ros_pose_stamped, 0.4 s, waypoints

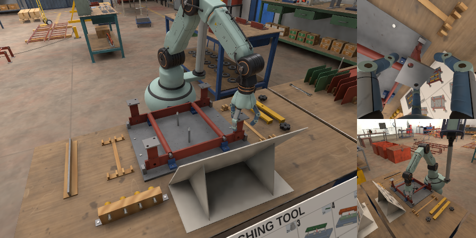R 491 118 134, -1 0 -100, 100 2 -1, 83, tips 0 -50 146, 43 25 147, -43 25 146. Base. Camera 1073 -369 676, -76 27 -58, 36 93 -4
pose: {position: {x: 0.4909, y: 0.1178, z: 0.1335}, orientation: {x: -0.701, y: -0.713, z: 0.003, w: 0.005}}
gripper: {position: 0.0835}
thumb: {thumb_x: 0.0000, thumb_y: -0.0498, thumb_z: 0.1465}
index: {index_x: 0.0432, index_y: 0.0247, index_z: 0.1468}
middle: {middle_x: -0.0429, middle_y: 0.0249, middle_z: 0.1465}
base: {forward: 0.0000, left: 0.0000, turn_left: 0.000}

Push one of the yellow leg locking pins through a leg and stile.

pose: {position: {x: 0.4908, y: 0.1178, z: 0.1700}, orientation: {x: -0.701, y: -0.713, z: 0.004, w: 0.006}}
gripper: {position: 0.0840}
thumb: {thumb_x: 0.0000, thumb_y: -0.0496, thumb_z: 0.1465}
index: {index_x: 0.0436, index_y: 0.0248, index_z: 0.1468}
middle: {middle_x: -0.0433, middle_y: 0.0250, middle_z: 0.1465}
